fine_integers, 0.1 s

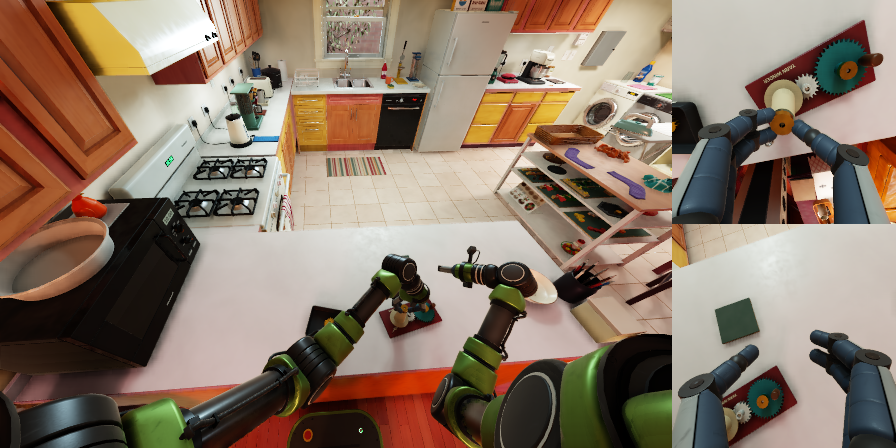R 545 -451 1103, 57 -12 -82, -24 -97 -2, 56, tips 0 -37 145, 12 37 147, -12 36 147. L 444 -263 1039, 0 1 -100, -34 -94 -1, 15, tips 0 16 144, 12 -18 146, -12 -14 145. Base. Camera 129 7 1808, 69 -5 -72, -6 -100 1
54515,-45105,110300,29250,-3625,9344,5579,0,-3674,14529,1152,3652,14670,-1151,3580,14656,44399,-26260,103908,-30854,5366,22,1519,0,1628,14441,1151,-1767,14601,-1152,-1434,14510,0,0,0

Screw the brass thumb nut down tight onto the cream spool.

54512,-45102,110301,29254,-3628,9340,5616,0,-3677,14532,1152,3646,14667,-1152,3616,14660,44815,-26281,104091,-31348,1980,-100,1451,0,1728,14441,1152,-1867,14601,-1151,-1534,14510,3,-14,2
